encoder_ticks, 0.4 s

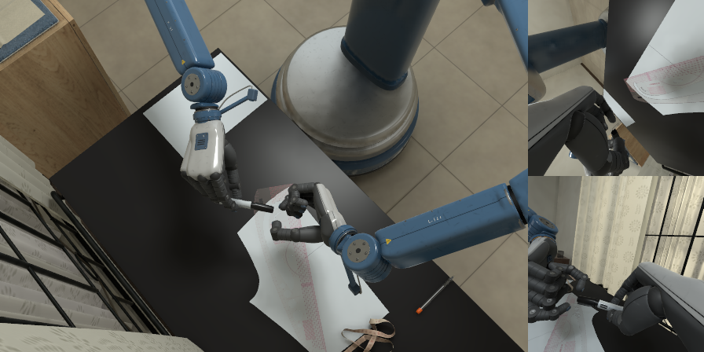R joints 59 21 -84 95 11 -24 81, 731 234 183, 11 64 -76, 77 42 47, 0, tips 21 52 175, 23 84 178, 9 64 89, -15 61 80, -31 59 72. L joints 89 67 -119 93 -23 54 -25, 683 323 175, 59 -73 -35, 79 42 44, 22, tips 24 -36 154, 24 -97 157, 9 -62 105, -14 -58 91, -31 -56 82. Torso joints 428. Camera 894 559 1394, -20 -25 -95, -74 67 -2
2722,2292,1087,3125,2178,1778,2974,0,21,52,175,23,84,178,9,64,89,-15,61,80,-31,59,72,3060,2816,694,3106,1784,2662,1759,22,24,-36,154,24,-97,157,9,-62,105,-14,-58,91,-31,-56,82,428

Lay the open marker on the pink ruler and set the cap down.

2722,2292,1087,3124,2178,1778,2974,0,29,99,151,33,33,150,9,64,89,-14,60,80,-30,59,73,3058,2799,700,3107,1785,2648,1771,21,24,-37,154,24,-96,156,9,-62,105,-14,-57,94,-30,-55,85,428
